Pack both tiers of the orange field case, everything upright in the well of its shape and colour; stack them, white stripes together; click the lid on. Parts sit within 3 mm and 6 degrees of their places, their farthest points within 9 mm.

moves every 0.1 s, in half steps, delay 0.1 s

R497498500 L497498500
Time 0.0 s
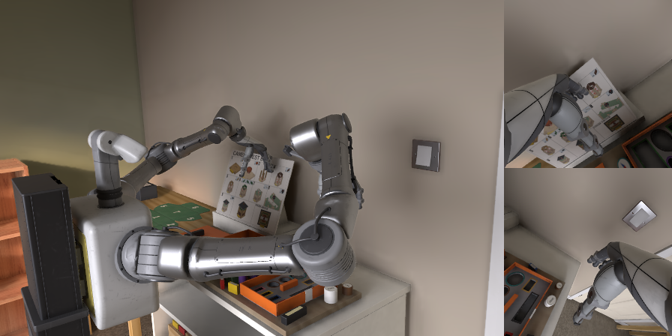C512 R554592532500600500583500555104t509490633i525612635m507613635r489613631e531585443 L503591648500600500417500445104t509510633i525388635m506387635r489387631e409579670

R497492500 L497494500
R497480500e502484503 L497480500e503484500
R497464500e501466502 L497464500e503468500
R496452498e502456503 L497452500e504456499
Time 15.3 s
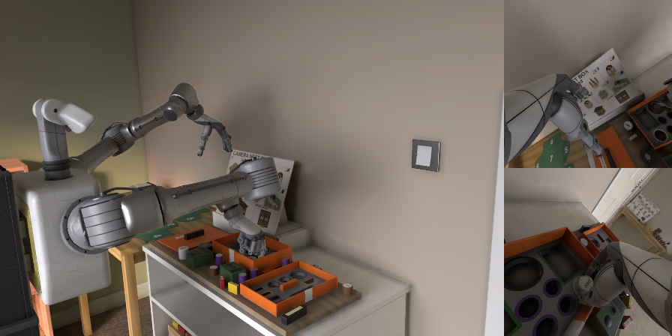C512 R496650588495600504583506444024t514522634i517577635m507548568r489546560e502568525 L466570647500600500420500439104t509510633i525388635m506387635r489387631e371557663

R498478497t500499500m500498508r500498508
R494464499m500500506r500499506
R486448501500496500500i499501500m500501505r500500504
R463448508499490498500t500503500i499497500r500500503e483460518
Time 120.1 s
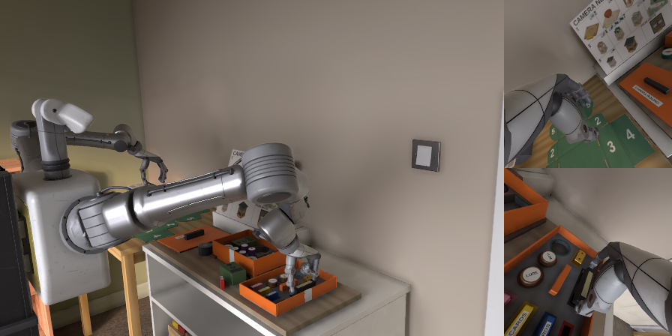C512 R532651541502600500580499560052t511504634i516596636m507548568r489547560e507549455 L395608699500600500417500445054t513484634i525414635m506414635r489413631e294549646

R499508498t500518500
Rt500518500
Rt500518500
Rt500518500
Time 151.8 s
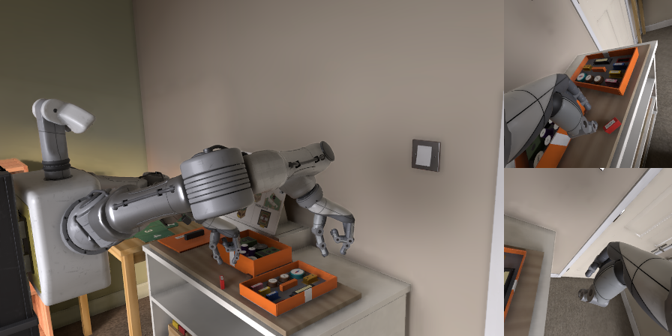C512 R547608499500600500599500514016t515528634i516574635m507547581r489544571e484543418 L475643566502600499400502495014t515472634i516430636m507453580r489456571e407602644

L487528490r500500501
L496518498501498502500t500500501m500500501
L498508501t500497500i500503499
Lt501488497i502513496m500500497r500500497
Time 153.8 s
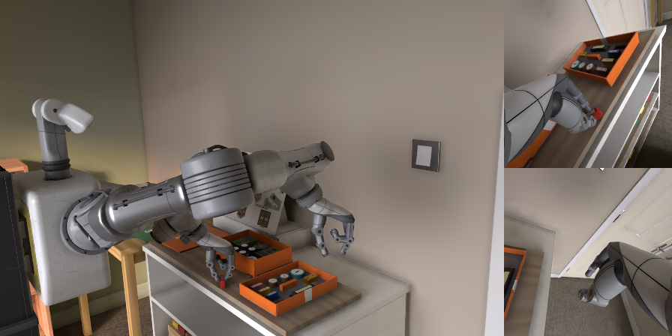C512 R547608499500600500599500514016t515528634i516574635m507547581r489544571e484543418 L472654562500600500401500485001t516462634i517436635m507453580r489456571e409611639

L497490500t500492497i501508497m500500497r500500498
L497478500t501487495i502512495m500500496r500500497
L504462495500504500500t501487496r500500497e514470499
L513448488500512500500t501487496i502512496m500500497r500500497e520458500
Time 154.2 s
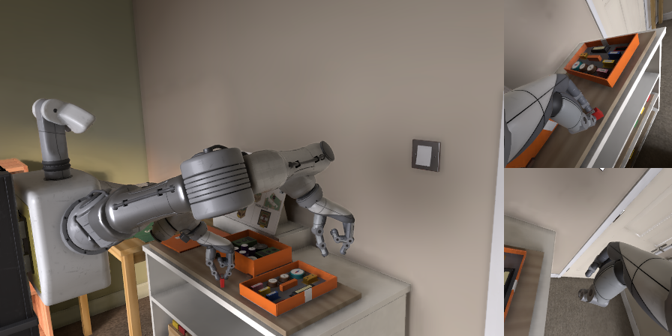C512 R547608499500600500599500514016t515528634i516574635m507547581r489544571e484543418 L472652562500600500401500485000t517461634i517438635m507453578r489456570e409610639

L533448470500526497500t501487496m500500497r500500497e527456492
L558460448499544496500t501487496m500500497r500500497e534462479
L576472435499556496500t501487496m500500497r500500497e540464470
L582480430499562496500t501488496m500500497r500499497
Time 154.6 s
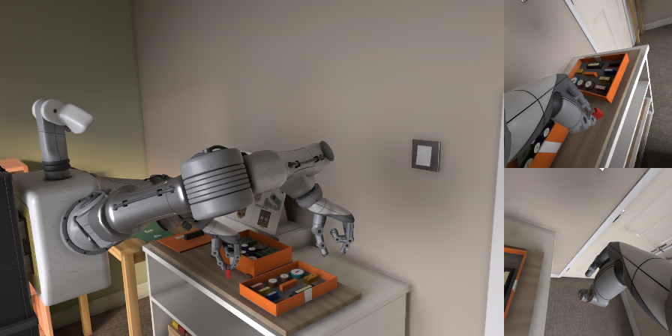C512 R547608500500600500599500514016t515528634i516574635m507547581r489544571e484543418 L480642555501600501400501505000t517461634i517438635m507453574r489456566e415601637

L584488429496562495500t501488496m500500497r500499497
L582494430495562494500t501488496m500500497r500499497
L582500430495564494500t501488496m500500497r500499498
L582506430495564494500t501488496m500499497
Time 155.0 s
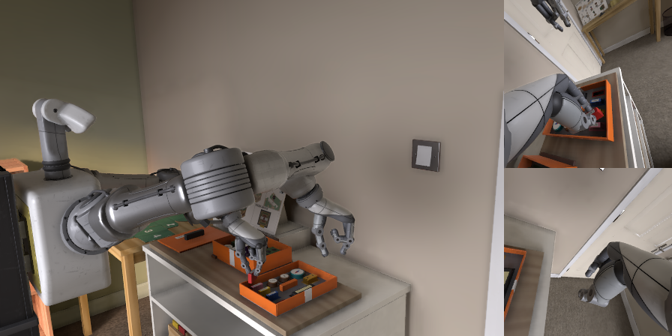C512 R547608499500600500599500514016t515528634i516574635m507547581r489544571e484543418 L498640540503600499413503549000t517461634i517438635m507452571r489455562e425593627

L571518441495552494500t501488496r500498499
L545532461496532495500t501488496
L521536481498516497500t501488496
L505528496498506497500t501488496
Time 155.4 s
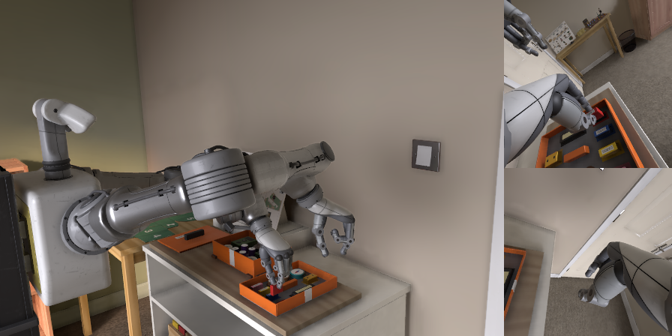C512 R547608499500600500599500514016t515528634i516574635m507547581r489544571e484543418 L513644527504600495437506577000t517461634i517438635m507451568r489453560e434590613

L497518500t501488496
L497510500t501488496
L497502500500500500500t501488496
Lt501488496
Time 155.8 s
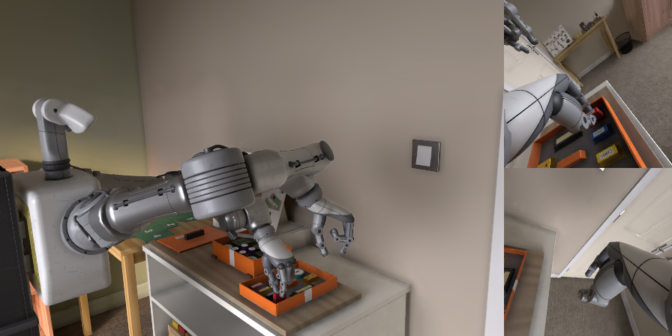C512 R547608500500600500599500514016t515528634i516574635m507547581r489544571e484543418 L514648526505600494439508579000t517461634i517438635m507451568r489453560e434593611

L498498501t501488496
Lt501488496
Lt501488496
Lt501488496
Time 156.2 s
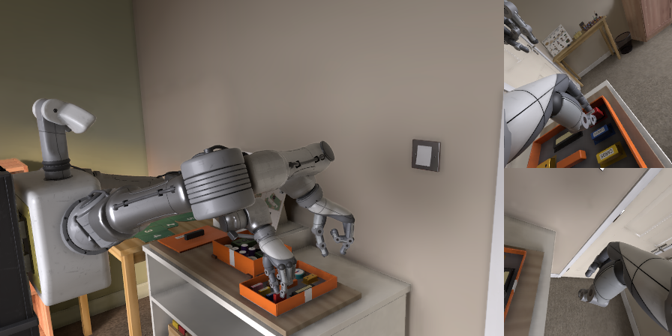C512 R547608499500600500599500514016t515528634i516574635m507547581r489544571e484543418 L515649526505600494439508579000t517461634i517438635m507451568r489453560e434593611

L497500500499500498500t501488496
L497504500t501488496
L496508501t501488496
L496508501t501488496
L497510500t501488496
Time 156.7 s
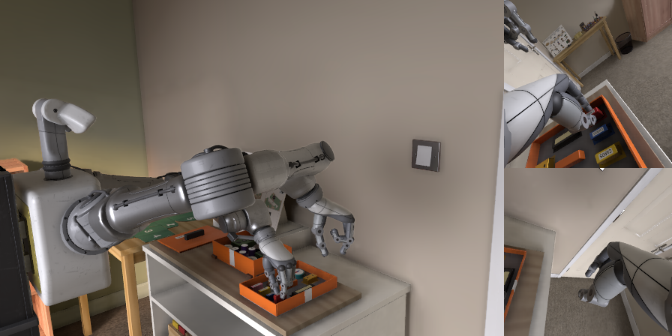C512 R547608499500600500599500514016t515528634i516574635m507547581r489544571e484543418 L514650526505600493439508579000t517461634i517438635m507451568r489453560e434594611

L497508500t501488496
Lt501488496
Lt501488496
Lt501488496
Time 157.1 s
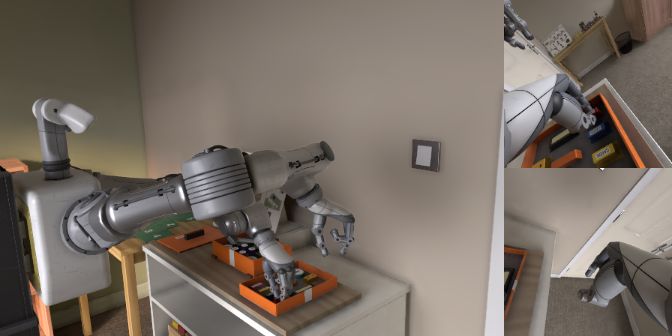C512 R547608499500600500599500514016t515528634i516574635m507547581r489544571e484543418 L514652526505600493439508579000t517461634i517438635m507451568r489453560e434596611

Lt501488496
Lt500494498i501506498
L496500501500502500500t500499500i500501500
L496500501500504500500t500501500i500499500
hold
Lt500501500i500499500
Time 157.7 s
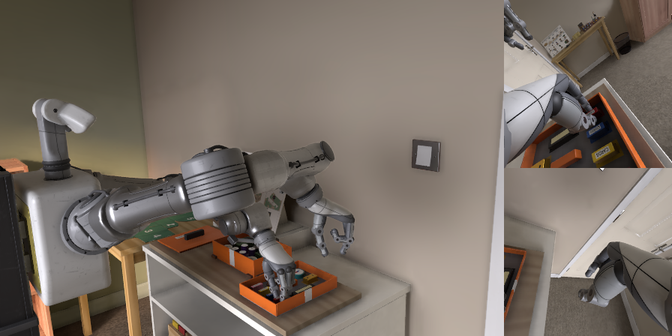C512 R547608499500600500599500514016t515528634i516574635m507547581r489544571e484543418 L514652526505600493441508580002t516462634i517436635m507451568r489453560e434596611

L497496502i500499500
Lt500503500i500497500
L496496501
L497494500m500500502r500501502
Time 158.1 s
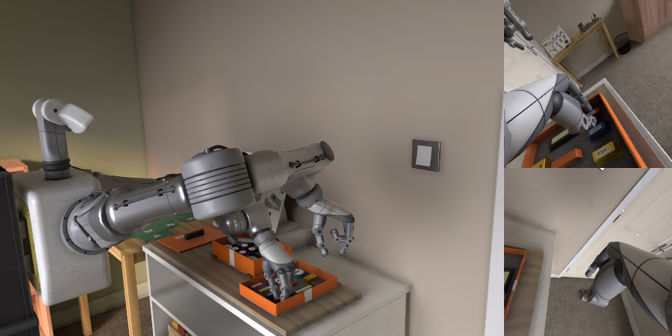C512 R547608499500600500599500514016t515528634i516574635m507547581r489544571e484543418 L514652527505600493441508580005t516464634i517434635m507451568r489453560e434596611

L497490500i499499500r500502505e503490498
L497484500t500501500i499499500m500501507r500501506e503488498
L496476501m500501504r500501506e501484502
L504472515m500501507r500501505
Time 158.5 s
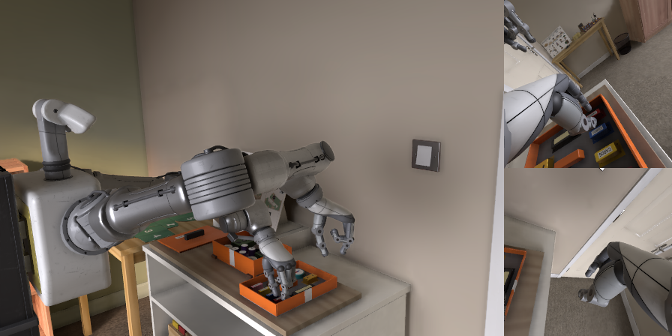C512 R547608499500600500599500514016t515528634i516574635m507547581r489544571e484543418 L514650527505600493441508580007t516466634i516432635m507452572r489455566e434594611

L515472539504498502500t500501500m499500506r500502504
L527478565505498504500t500502500i500499500m499500506r500501503
L536486583506498505500m500500502
L536494583506498505500i500499500m500500501r500500501
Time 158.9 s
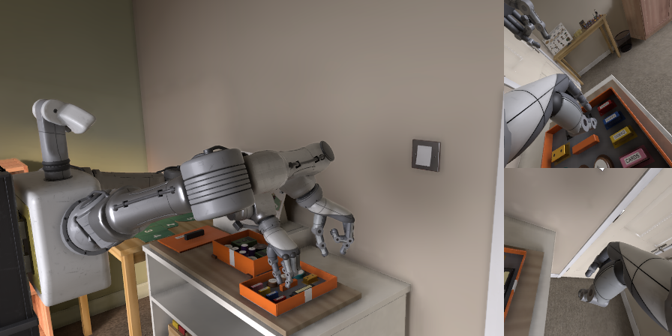C512 R547608499500600500599500514016t515528634i516574635m507547581r489544571e484543418 L519645537503600496440505580009t516467634i517432636m507453579r489456571e434589613

L528500567506498505500m500500501
L518506544
L507510522503500500500
L499512508
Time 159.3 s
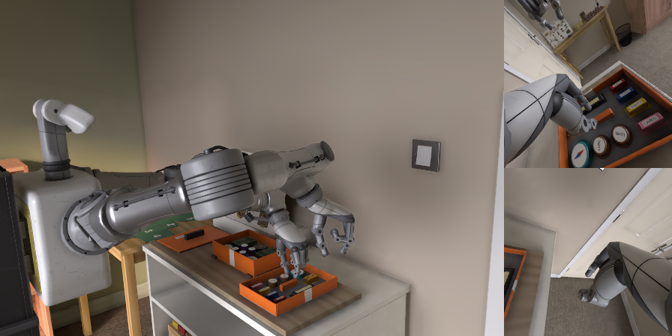C512 R547608499500600500599500514016t515528634i516574635m507547581r489544571e484543418 L525646550500600499439501579010t516468634i517431636m507453580r489456571e434588614

hold
L497502500
hold
hold
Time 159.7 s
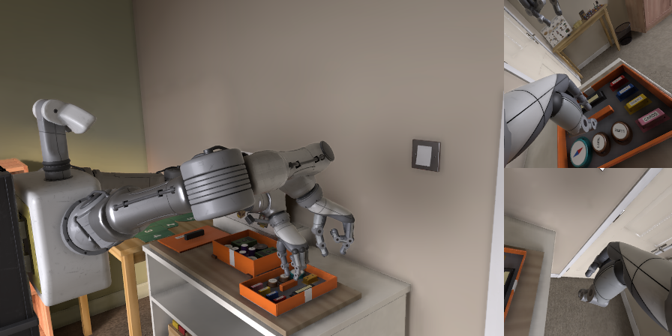C512 R547608499500600500599500514016t515528634i516574635m507547581r489544571e484543418 L525647550500600500439500579010t516468634i517431636m507453580r489456571e434589613

hold
L497508500
L497518500503500500500
L497522500
L497520500
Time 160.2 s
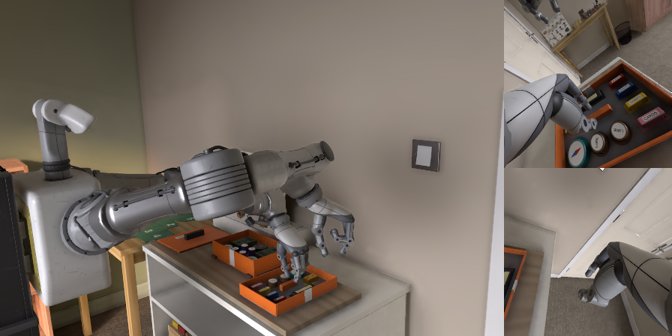C512 R547608500500600500599500514016t515528634i516574635m507547581r489544571e484543418 L525650550500600501439500579010t516468634i517431636m507453580r489456571e434591613

L497514500
L497506500
hold
hold
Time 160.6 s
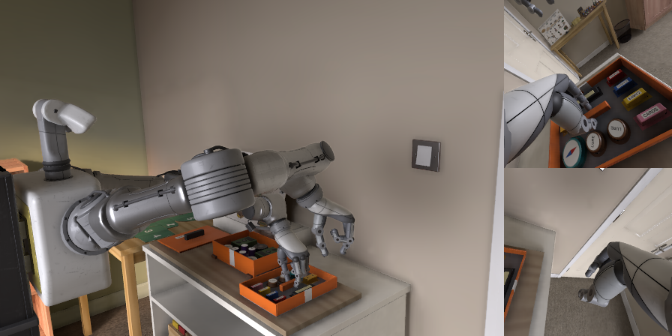C512 R547608500500600500599500514016t515528634i516574635m507547581r489544571e484543418 L525653550500600501439499579010t516468634i517431636m507453580r489456571e434593612

hold
Lt500498500i500504500
Lt500496500i500505500
Li500505500
Lt501497501i501506500
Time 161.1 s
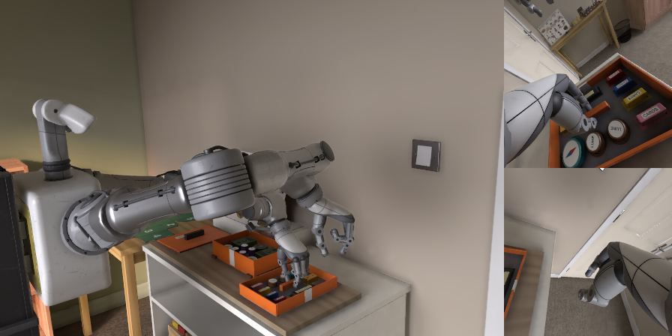C512 R547608499500600500599500514016t515528634i516574635m507547581r489544571e484543418 L525653550500600501439499579005t516465634i517435636m507453580r489456571e434593612

Lt501497500i501506500
Lt500501500i500503500
L496500501t501488496i502512495m500500498r500500499
Lt503475490i505524489m500500496r500500497
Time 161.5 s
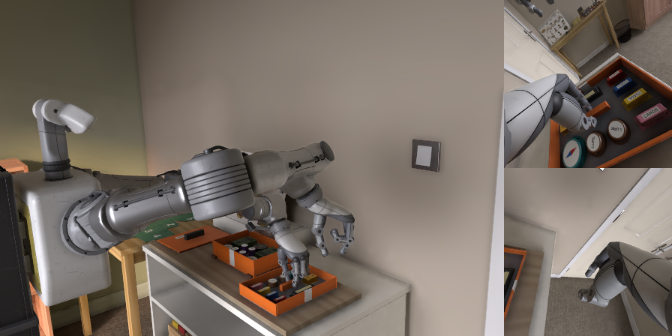C512 R547608499500600500599500514016t515528634i516574635m507547581r489544571e484543418 L525653550500600501439499579003t516465635i517438636m507453580r489456571e434593612

Lt504466485i506531483
Lt504467485i506530484m500500497r500500497
Lt504467485m500500497r500500497
Lt504468485i506530484m500500497r500500497
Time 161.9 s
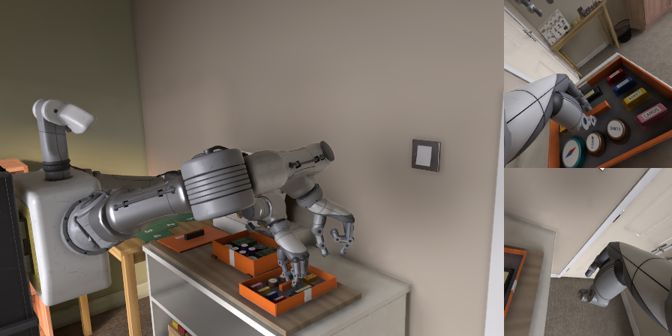C512 R547608499500600500599500514016t515528634i516574635m507547581r489544571e484543418 L525653550500600501439499579000t516463634i518440635m507453576r489456568e434593612

L497496500t504468486m500500497r500500497
Lt504468486m500500497r500499497e502496493
Lt504468486m500500497r500499497
Lt504468485m500500497r500499497
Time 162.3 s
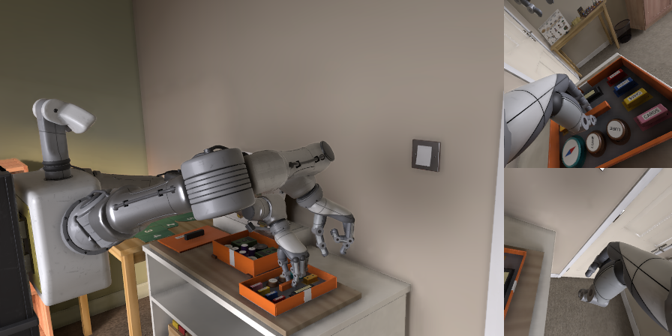C512 R547608499500600500599500514016t515528634i516574635m507547581r489544571e484543418 L525653550500600501439499579000t516463634i518440635m507452572r489456564e434592612

L497492500t504468485m500500497
L497486500t504468485m500500497r500499498
L497472500t504468485m500499498
L496456501t504468486r500498499
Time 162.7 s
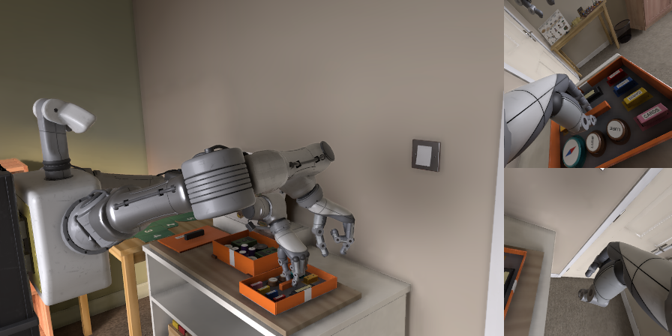C512 R547608500500600500599500514016t515528634i516574635m507547581r489544571e484543418 L525652550500600501439499579000t516462634i518439635m507452569r489455561e434592612

L494438502t504468486m500499499
L495424506500504500500t504468486
L487428522500518500500t504468485
L472446546500538500500t504468485
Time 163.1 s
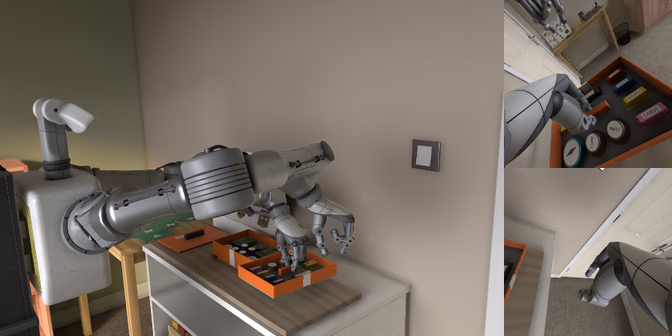C512 R547608499500600500599500514016t515528634i516574635m507547581r489544571e484543418 L525639551500600501442499581001t516462634i518439635m507451568r489453560e434586614

L464462565500552500500t504468485e492492516
L462472572498556501500t504468485e494494509
L460478573498558501500t504468485e498498501
L459482571501558502500t504468485e502498493
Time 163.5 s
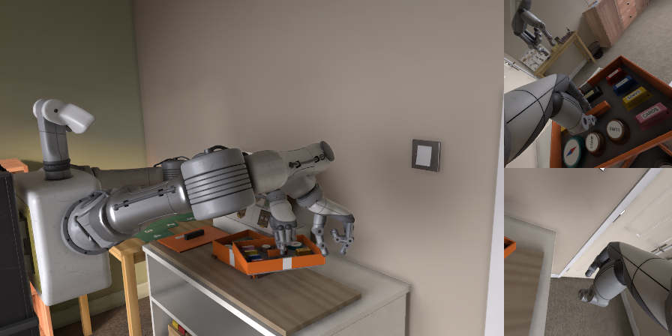C512 R547608500500600500599500514016t515528634i516574635m507547581r489544571e484543418 L518633565501600500475500597001t516462634i518439635m507451568r489453560e432583619

L460486570501558502500t504468485e506492485
L460486570500558503500t504468485e511486479
L459488571500558503500t504468485e512486476
L459490571501558502500t504468485e515486474
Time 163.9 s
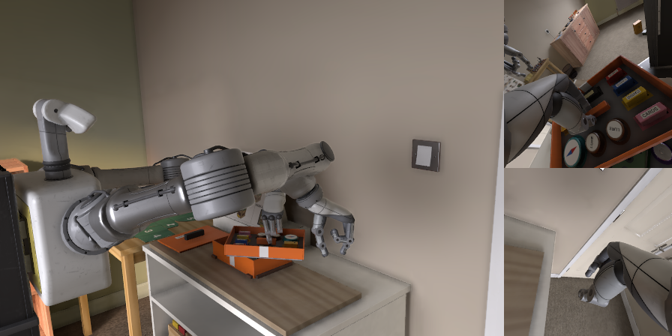C512 R547608499500600500599500514016t515528634i516574635m507547581r489544571e484543418 L510631580501600500518500598001t516462634i518439635m507451568r489453560e432582619

L459492571501558502500t504468486e517482469
L459496571501558502500t504468485e515480474
L461496567503554500500t504468485e513470475
L463498561503550500500t504468485e511472479
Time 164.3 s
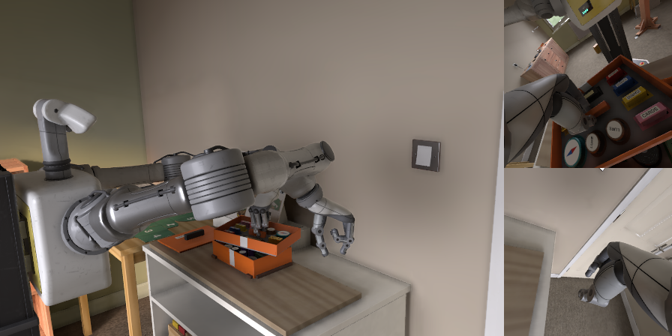C512 R547608500500600500599500514016t515528634i516574635m507547581r489544571e484543418 L503630595501600499557500582001t516462634i518439635m507451568r489453560e433579616

L469502551501540502500t504468485e511486479
L475506539501532502500t504468485e508494481
L481510527503522500500t504468485e508494487
L486510515503512500500t504468485e508500487
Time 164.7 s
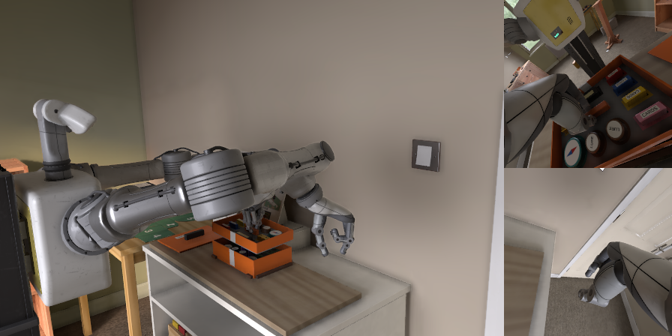C512 R547608500500600500599500514016t515528634i516574635m507547581r489544571e484543418 L498632605501600499577500563001t516462634i518439635m507451568r489453560e434575615

L489506506t504468485e507504490
L493502500t504468485
Lt504468485
Lt504468485
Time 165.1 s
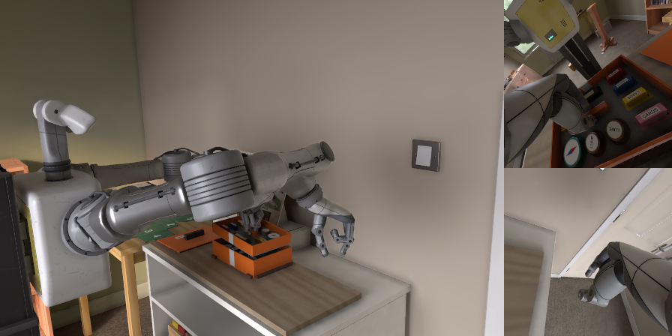C512 R547608500500600500599500514016t515528634i516574635m507547581r489544571e484543418 L497634607500600500579500561001t516462634i518439635m507451568r489453560e434575615

Lt504468485
Lt504468485
Lt504468485
Lt504468485
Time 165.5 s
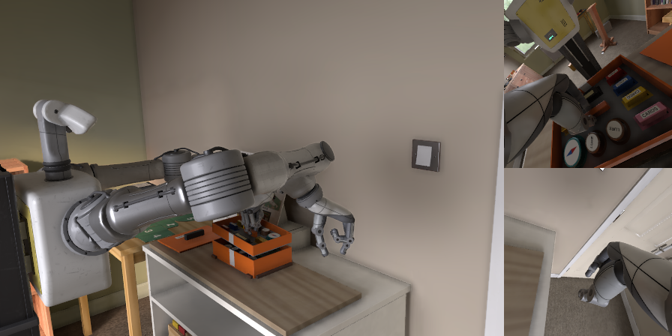C512 R547608500500600500599500514016t515528634i516574635m507547581r489544571e484543418 L497634607500600500579500561001t516462634i518439635m507451568r489453560e434575615

Lt504468485
L492494499t504468485
Lt504468485
Lt504468485
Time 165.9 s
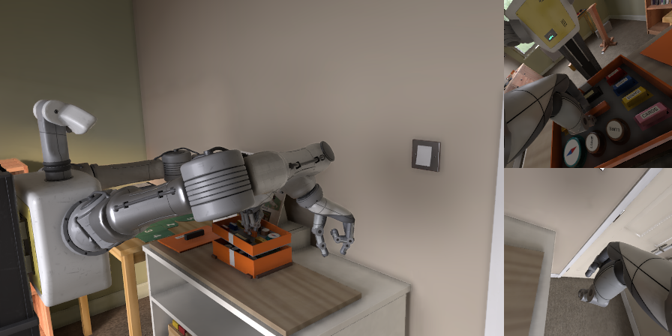C512 R547608499500600500599500514016t515528634i516574635m507547581r489544571e484543418 L497634607500600500579500561001t516462634i518439635m507451568r489453560e434575616

Lt504468485
Lt504468485
L494496499499500498500t504468485
L494502499495500496500t504468485
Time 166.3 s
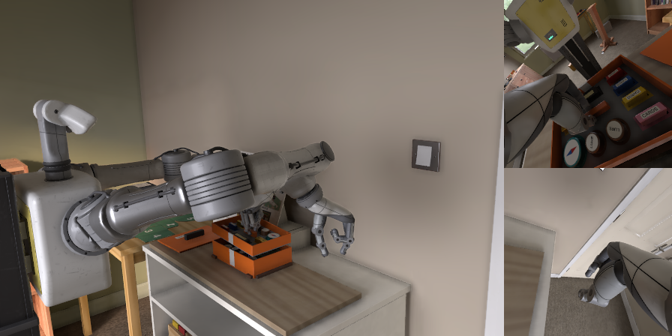C512 R547608500500600500599500514016t515528634i516574635m507547581r489544571e484543418 L497634607500600500579500561001t516462634i518439635m507451568r489453560e433575616

L493508500491498494500t504468485
L493510500491498494500t504468485
L493508500t504468485
L494504499t504468485
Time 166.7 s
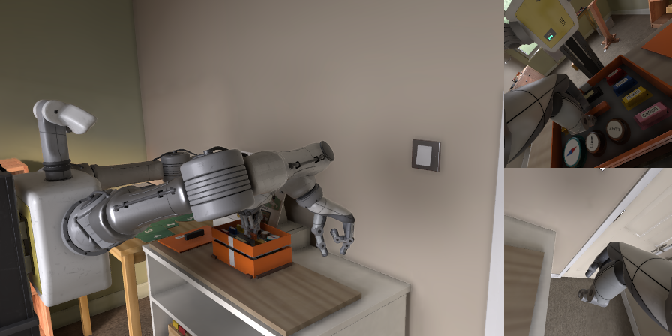C512 R547608500500600500599500514016t515528634i516574635m507547581r489544571e484543418 L496637607503600494579501562001t516462634i518439635m507451568r489453560e432577619

L496504498t505468485
L496504498t505468485
L494502499t505468485
L493500500t505468485
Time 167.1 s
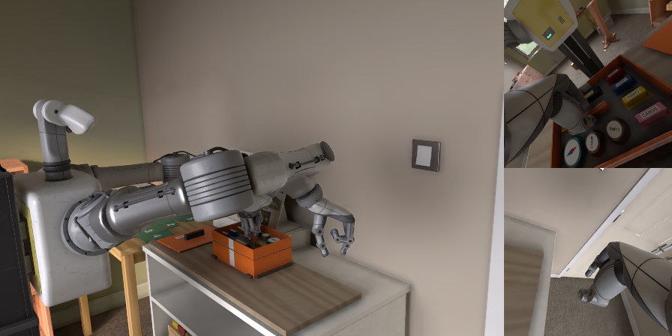C512 R547608499500600500599500514016t515528634i516574635m507547581r489544571e484543418 L497639606503600494579501562001t516462634i518439635m507451568r489453560e432579619

L494498502t505468485
L496496501t505468485
Lt505468485
Lt505468485
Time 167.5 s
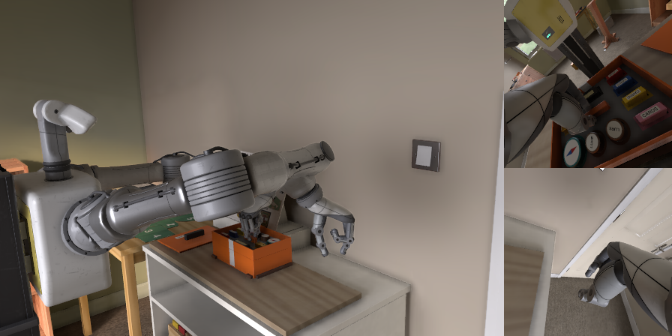C512 R547608499500600500599500514016t515528634i516574635m507547581r489544571e484543418 L496639607503600494579501562001t516462634i518439635m507451568r489453560e432579619

Lt505468485
L494498499t503475490i504523489
Lt501491497i501508497
Lt500501500i499500500
Li499500500
Lt500501500i500500499
Li500500499
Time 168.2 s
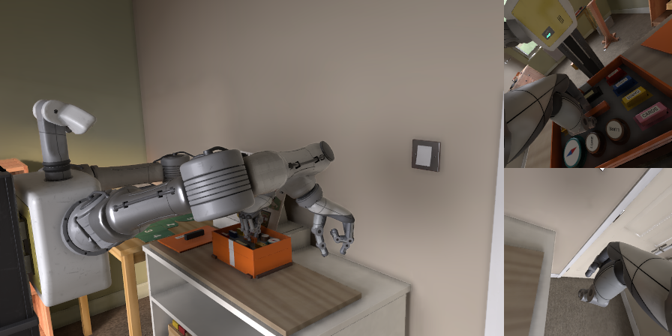C512 R547608499500600500599500514016t515528634i516574635m507547581r489544571e484543418 L496639607504600494579501562004t516465634i517437636m507451568r489453560e432579619

Lt500502500i500497500
Lt499505500i499494500m500501503r500501503
Li499494500m500501505r500503506
Lt499502500m500501508r500503507
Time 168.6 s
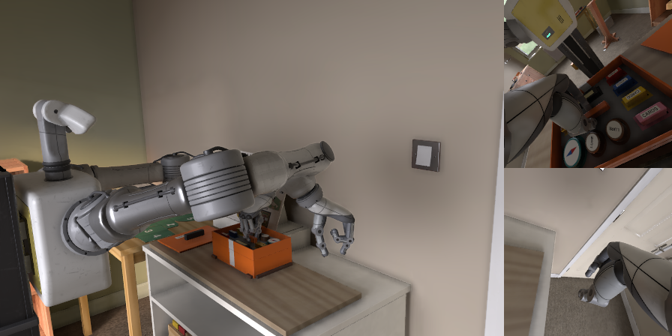C512 R547608499500600500599500514016t515528634i516574635m507547581r489544571e484543418 L496639607504600494579501562008t516467634i517435635m507451568r489453561e432579619

L494496499m500501504r500502507
L494486499t500499500m500500502r500501505
L496472501m500500502
L494452502500496500500m500499504r500500502
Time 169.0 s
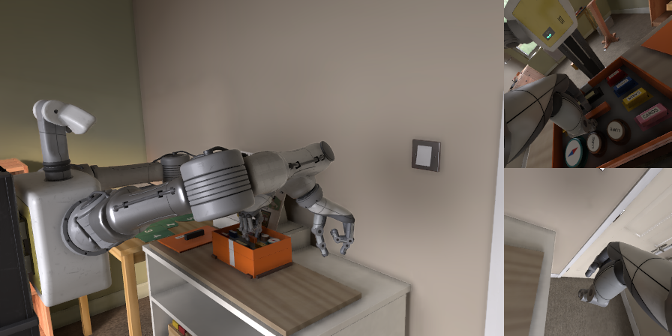C512 R547608500500600500599500514016t515528634i516574635m507547581r489544571e484543418 L496638607504600494579501562011t515469634i516430635m507453575r489457570e432579619

L486442508500490500500e489466516
L461456535500472500500t500501500m500500502e454474568
L433480561501454502500m499500502e417486609
L420498573501444502500e397494616
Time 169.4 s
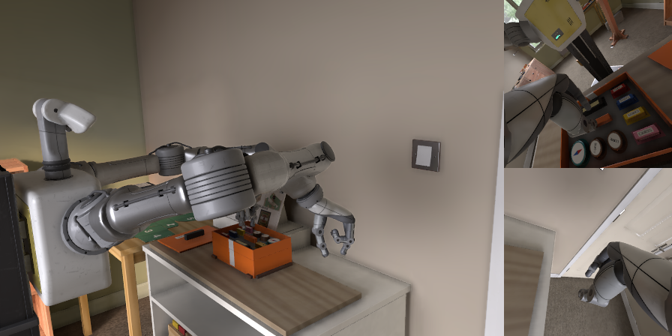C512 R547608499500600500599500514016t515528634i516574635m507547581r489544571e484543418 L491628611504600496569500573012t515469634i516430635m507452578r489457571e426572628

L420504573500440503500m500500502e392500602
L420508571498440501500e391504591
L422512569498442501500e390500576
L422514572500442503500e387498563
